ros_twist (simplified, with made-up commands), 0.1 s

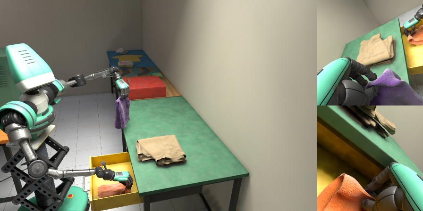R 637 -168 715, 34 12 -93, 89 28 36, 5, tips 15 33 124, 21 52 126, 5 53 129, -13 48 122, -27 49 109. L 522 342 1082, 6 -6 -100, -68 73 -8, 0, tips 22 -46 121, 30 -59 126, 5 -52 124, -12 -50 122, -27 -52 109. Base. Camera 875 -1353 1841, -4 90 -43, 100 5 1

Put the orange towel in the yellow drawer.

right_twist: {linear: {x: 0.023, y: 0.008, z: -0.059}, angular: {x: 0.08, y: -0.23, z: 0.01}}
right_gripper: {position: 0.000}
right_thumb: {thumb_x: 0.000, thumb_y: 0.000, thumb_z: 0.000}
right_index: {index_x: 0.000, index_y: 0.000, index_z: 0.000}
right_middle: {middle_x: 0.000, middle_y: 0.000, middle_z: 0.000}
right_ring: {ring_x: 0.000, ring_y: 0.000, ring_z: 0.000}
right_little: {little_x: 0.000, little_y: 0.000, little_z: 0.000}
left_twist: {linear: {x: 0.000, y: 0.000, z: 0.000}, angular: {x: 0.00, y: 0.00, z: 0.00}}
left_gripper: {position: 0.000}
left_thumb: {thumb_x: 0.000, thumb_y: 0.000, thumb_z: 0.000}
left_index: {index_x: 0.000, index_y: 0.000, index_z: 0.000}
left_middle: {middle_x: 0.000, middle_y: 0.000, middle_z: 0.000}
left_ring: {ring_x: 0.000, ring_y: 0.000, ring_z: 0.000}
left_little: {little_x: 0.000, little_y: 0.000, little_z: 0.000}
cmd_vel: {linear: {x: 0.000, y: 0.000}, angular: {z: 0.00}}
